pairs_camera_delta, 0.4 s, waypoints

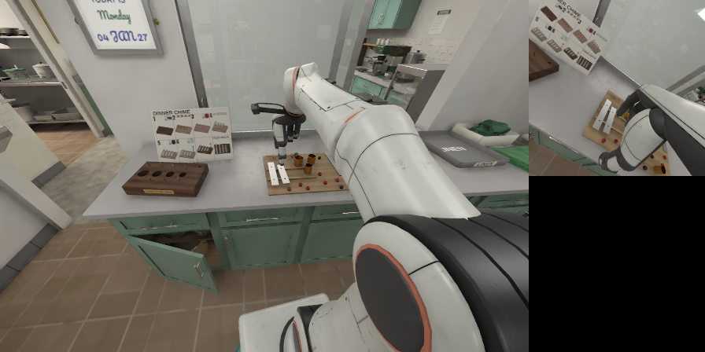R 57 -94 679, 0 78 63, -8 -63 77, 64, tips 22 7 177, 21 122 178, 9 62 106, -14 57 94, -30 55 85. Base. Camera 1563, 0 -77 -64

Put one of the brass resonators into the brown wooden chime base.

position x=+64 y=-24 z=+72 rotation rx=+0.8 ry=+13.2 rz=+10.4 grip=-18 thumb thumb_x=+0 thumb_y=+11 thumb_z=+0 index index_x=+0 index_y=-11 index_z=-2 middle middle_x=+0 middle_y=+0 middle_z=+0 ring ring_x=+0 ring_y=+0 ring_z=+1 little little_x=+0 little_y=+0 little_z=+0
